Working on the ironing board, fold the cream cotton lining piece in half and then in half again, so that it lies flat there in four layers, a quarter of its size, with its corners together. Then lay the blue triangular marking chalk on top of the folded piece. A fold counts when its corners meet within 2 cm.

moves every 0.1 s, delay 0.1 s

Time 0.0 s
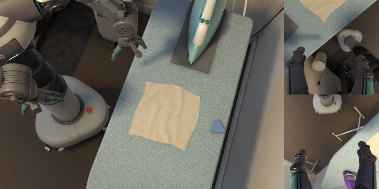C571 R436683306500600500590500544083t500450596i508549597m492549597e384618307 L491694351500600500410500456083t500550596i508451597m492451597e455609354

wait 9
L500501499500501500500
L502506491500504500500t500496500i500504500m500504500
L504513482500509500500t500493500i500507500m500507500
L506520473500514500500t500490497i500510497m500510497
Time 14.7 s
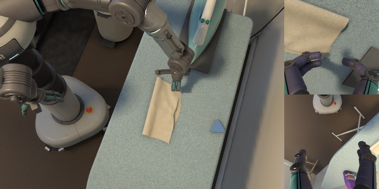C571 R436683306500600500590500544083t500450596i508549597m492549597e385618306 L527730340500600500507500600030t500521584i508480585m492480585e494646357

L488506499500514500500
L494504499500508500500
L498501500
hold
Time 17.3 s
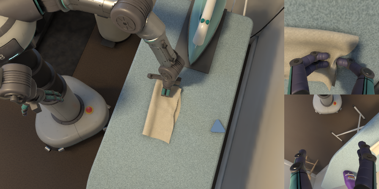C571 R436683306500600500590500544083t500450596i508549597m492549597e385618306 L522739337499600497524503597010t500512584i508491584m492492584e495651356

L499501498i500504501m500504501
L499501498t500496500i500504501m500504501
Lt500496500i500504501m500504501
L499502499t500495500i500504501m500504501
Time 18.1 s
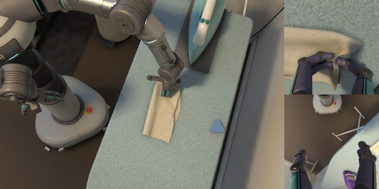C571 R436683306500600500590500544083t500450596i508549597m492549597e385618306 L521739336499600497524503597001t500511585i508499585m492500585e495651355

L500491501t500490495i500504497m500504497
Lt500491494i500505496m500506496
hold
hold
Li500506497
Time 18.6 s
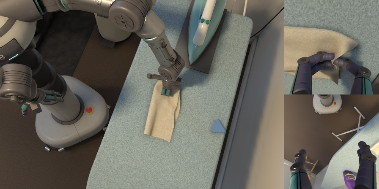C571 R436683306500600500590500544083t500450596i508549597m492549597e385618306 L522736336499600497524503597000t500508584i508498584m492499584e494648356

hold
hold
L499496499508500498500
L499492498515500496500
L499492495516500496500
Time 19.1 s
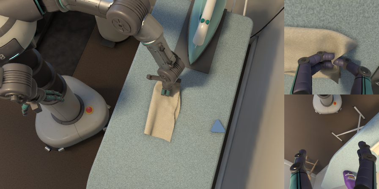C571 R436683306500600500590500544083t500450596i508549597m492549597e385618306 L521735336501600505525495597000t500508584i508499584m492499584e493648353

L499494493516500496500
L498495492517500496500t500492494
L498496491517500496500
L498497489517500496500
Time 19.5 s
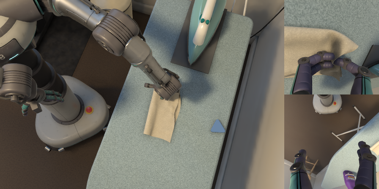C571 R436683306500600500590500544083t500450596i508549597m492549597e385618306 L521732333508595530523469592000t500508584i508499584m492499584e485650341

L497497488516500495500
L496497485515500493500
L496498481514501491500
L495499476510502489500
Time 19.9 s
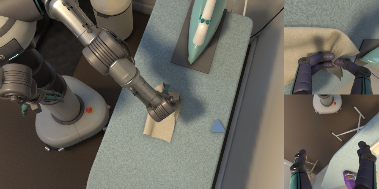C571 R436683306500600500590500544083t500450596i508549597m492549597e385618306 L520731327516584552519446582000t500508584i508499584m492499584e478659332

L494499473505503487500
L494499471498504488500
L494500470493504490500
L494501470489504492500
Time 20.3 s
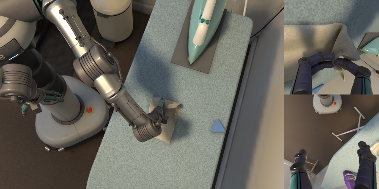C571 R436683306500600500590500544083t500450596i508549597m492549597e385618306 L517731315533578553512440579000t500508584i508499584m492499584e471668328

L494503471487504495500
L494505473486504498500
L494507476485503499500
L496507481487503500500
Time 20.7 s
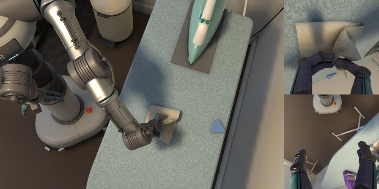C571 R436683306500600500590500544083t500450596i508549597m492549597e385618306 L514732302541584535514456589000t500508584i508499584m492499584e468668325

L497505486490502500500
L499502492494501500500
hold
L500500500
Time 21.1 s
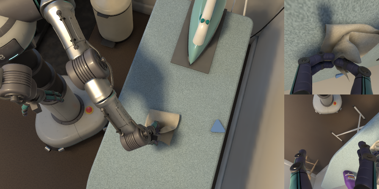C571 R436683306500600500590500544083t500450596i508549597m492549597e385618306 L513734297542588523516468593000t500508584i508499584m492499584e467668325

hold
Lt500492495
Lt500496496i500500498m500500498
Lt500504499i500491500m500491500
Lt500510501i500485501m500485501
Lt500511502i500485501m500485501
Li500491500
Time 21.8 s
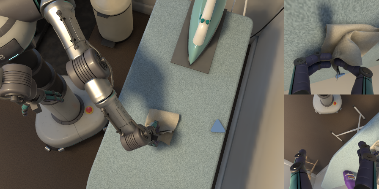C571 R436683306500600500590500544083t500450596i508549597m492549597e385618306 L513735297542588523516468593008t500511583i508492584m492492584e467668325

Lt500503500i500496500m500495500
hold
hold
hold
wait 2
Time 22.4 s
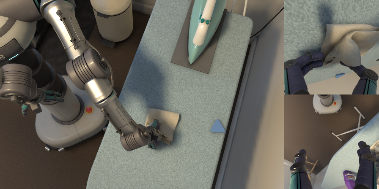C571 R436683306500600500590500544083t500450596i508549597m492549597e385618306 L513735297542588523516468593024t500518584i508483585m492482585e467668325

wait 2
L499499499
L498499494497501501500
L497498489493501502500
L496494484490502505500
L496491483488502508500
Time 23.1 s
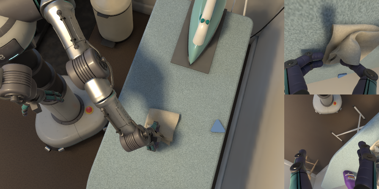C571 R436683306500600500590500544083t500450596i508549597m492549597e385618306 L513734294540590518517473595024t500518584i508483585m492482585e467667325

L496488489489501511500
L496487498491501513500
L497490513494500515500
L497494527497500516500
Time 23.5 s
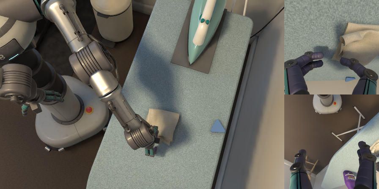C571 R436683306500600500590500544083t500450596i508549597m492549597e385618306 L511730289526597503522491597024t500518584i508483585m492482585e471660327

L495498535499500515500
L495501537499500513500
L495504536500500509500
L496509532
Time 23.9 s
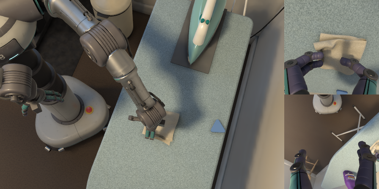C571 R436683306500600500590500544083t500450596i508549597m492549597e385618306 L509728303503600500523499597024t500518584i508483585m492482585e480649335

L498516517
L498520501500500500500
L497515488
L496507480
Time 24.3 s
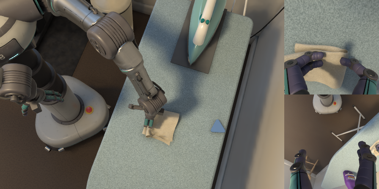C571 R436683306500600500590500544083t500450596i508549597m492549597e385618306 L507735311500600500523500597024t500518584i508483585m492482585e483650337

L495501477
L494497477
L496489484
L499480492
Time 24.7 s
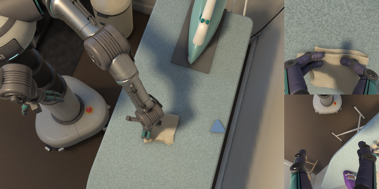C571 R436683306500600500590500544083t500450596i508549597m492549597e385618306 L505736301500600500523500597024t500518584i508483585m492482585e479656333

L507477498
L517479501
L525484503
L529489503
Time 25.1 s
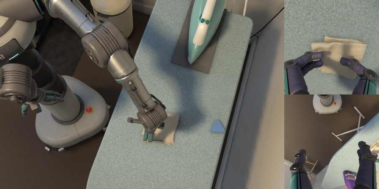C571 R436683306500600500590500544083t500450596i508549597m492549597e385618306 L508727299500600500523500597024t500518584i508483585m492482585e480652334

L525493502
L519495501
L510497501
L503499501
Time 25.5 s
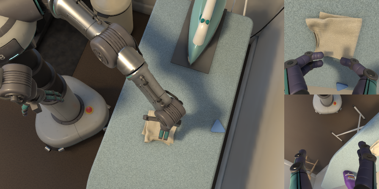C571 R436683306500600500590500544083t500450596i508549597m492549597e385618306 L519724300500600500523500597024t500518584i508483585m492482585e483659337

hold
hold
L492506499
L485513497
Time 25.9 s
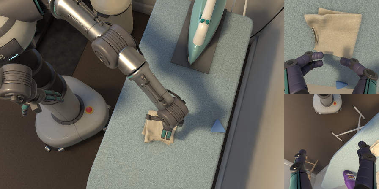C571 R436683306500600500590500544083t500450596i508549597m492549597e385618306 L520724300500600500523500597024t500518584i508483585m492482585e483660337

L481518496
L482522497
L488521498
L495518500
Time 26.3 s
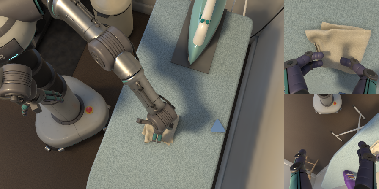C571 R436683306500600500590500544083t500450596i508549597m492549597e385618306 L513731299500600500523500597024t500518584i508483585m492482585e481660335

L499514500
L500511500
hold
L499501500
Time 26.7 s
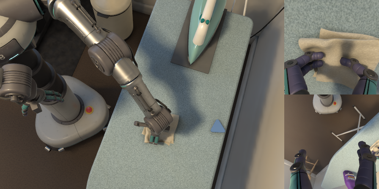C571 R436683306500600500590500544083t500450596i508549597m492549597e385618306 L512738299500600500523500597024t500518584i508483585m492482585e481666334

L498500502500503500500
L498500504500505500500
L497500505500506500500
L497500506500506500500
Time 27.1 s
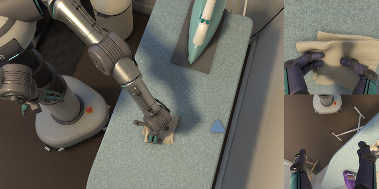C571 R436683306500600500590500544083t500450596i508549597m492549597e385618306 L511738300500600500527500596024t500518584i508483585m492482585e481664334

L497500506500506500500
L498500504500505500500
L499500502
Lm500501500
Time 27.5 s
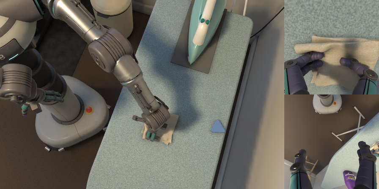C571 R436683306500600500590500544083t500450596i508549597m492549597e385618306 L510738302500600500535500594024t500518584i508483585m492482585e481661335

hold
hold
L500495501
L500490501
L501486500
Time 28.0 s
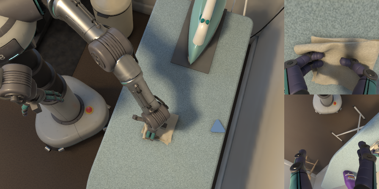C571 R436683306500600500590500544083t500450596i508549597m492549597e385618306 L510738302500600500536500593024t500518584i508483585m492483585e482660335

L503483500
L506483500
L508486500
L506492500
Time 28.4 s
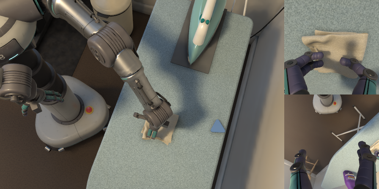C571 R436683306500600500590500544083t500450596i508549597m492549597e385618306 L512731302500600500536500593024t500518584i508483585m492483585e482655336

hold
hold
hold
L506496501497490498500t500503500i500496500m500496500
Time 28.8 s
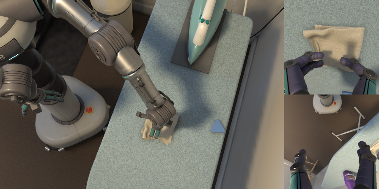C571 R436683306500600500590500544083t500450596i508549597m492549597e385618306 L513729302500600500536500593024t500518584i508483585m492483585e482655336

L514492501493479495500t500507500i500493500m500493500
L520488500490471494500t500510500i500490500m500490500
L523486500487465495500t500511502i500489503m500489503
L525485501485462496500
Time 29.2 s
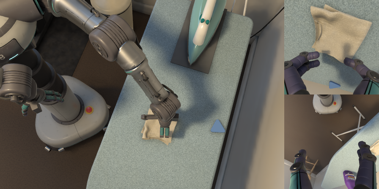C571 R436683306500600500590500544083t500450596i508549597m492549597e385618306 L520725302508599490502510599039t500526585i508475585m492476585e483652338

L527485501483461497500
L527485500482462499500m500498500
L526485500481462500500
L526485501479463502500
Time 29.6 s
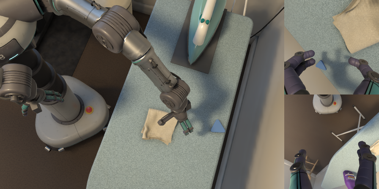C571 R436683306500600500590500544083t500450596i508549597m492549597e385618306 L532718301522594473448535578052t500532586i508469588m492469587e486648341

L526484501477464503500
L527484500476465505500
L527485500475467507500
L526485501474468508500
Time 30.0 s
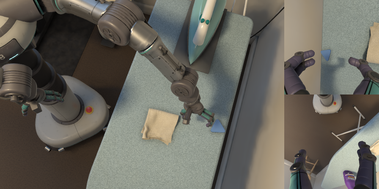C571 R436683306500600500590500544083t500450596i508549597m492549597e385618306 L544711301535583457415548523052t500532586i508469588m492469587e489647346

L526485501473469509500
L526485500472471510500
L525486500472474510500
L520488501476479510500
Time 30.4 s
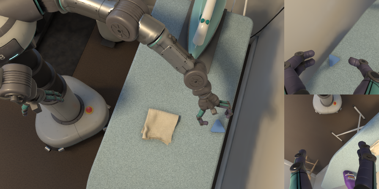C571 R436683306500600500590500544083t500450596i508549597m492549597e385618306 L556705301547569444412531464052t500532586i508469588m492469587e493651351

L515491501482485508500
L508495500490492504500
hold
L500499500
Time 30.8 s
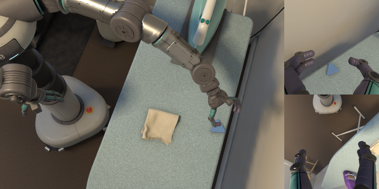C571 R436683306500600500590500544083t500450596i508549597m492549597e385618306 L562702301552560439419512443052t500532586i508469588m492469587e494656353

hold
hold
R499503500e500504500 L499504500e499504498
R499510500e500511500 L500510500e499511498
R500517500e500517500 L500517500e500518499
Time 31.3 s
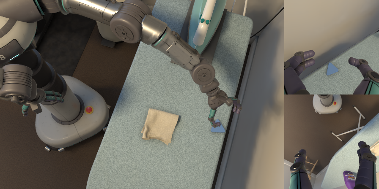C571 R435685306500600500590500544083t500450596i508549597m492549597e385619306 L562703301551560439419512443052t500532586i508469588m492469587e494657353

R500522501e501521500 L500522500e500522500
R500525501e502522500 L500525500e500525500
R500523500e501521500 L500523500e500523500
R500521500e500520500 L500521500e500521500
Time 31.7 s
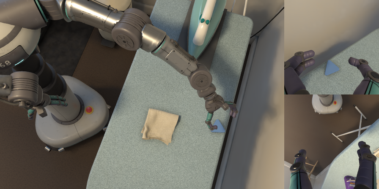C571 R436695306500600500590500544083t500450596i508549597m492549597e385627306 L562713301551560439419512443052t500532586i508469588m492469587e494667352

R500520500e500520500 L499519500e500519500
R499519500e499520500 L499518500e500518500
R499520500e499521500 L500520500e500521500
R500520500e500521500 L500521501e500522500
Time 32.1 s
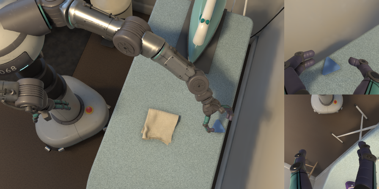C571 R435704306500600500590500544083t500450596i508549597m492549597e385636306 L562722301552560439419512443052t500532586i508469588m492469587e494675352

R500520500e500521500 L500520501e500520500
R500517501e499520500 L500517500e500518500
R500512501e498517501 L500512500e500514500
R500505500 L500505500
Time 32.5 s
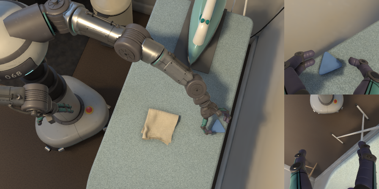C571 R436712306500600500590500544083t500450596i508549597m492549597e385646306 L562731301552560439419512443052t500532586i508469588m492469587e494685352

hold
L499500500
hold
hold
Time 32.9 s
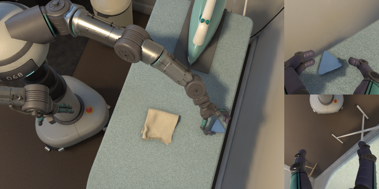C571 R436713306500600500590500544083t500450596i508549597m492549597e385648307 L562731301552560439419512443052t500532586i508469588m492469587e494686352

L500507501t500502501i500498500m500498501
L500514502
L500514502t500501501i500499501
L500511501
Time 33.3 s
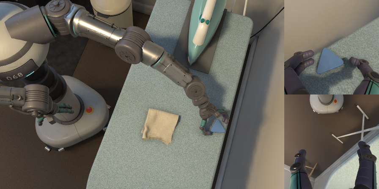C571 R436713306500600500590500544083t500450596i508549597m492549597e385648307 L562735301552560439419512443055t500533587i508468588m492468588e494688353

L500506500
hold
L500503500500500500500
hold
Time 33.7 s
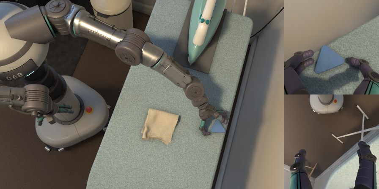C571 R436713306500600500590500544083t500450596i508549597m492549597e385648307 L562737301551560439419512443054t500533587i508468589m492467588e494691352

Lt500501501
Lt500498499i500501499m500502499
Lt500494497i500505496m500505496
R500500500 Lt500491497i500508496m500508496
Lt500490499i500510498m500510498
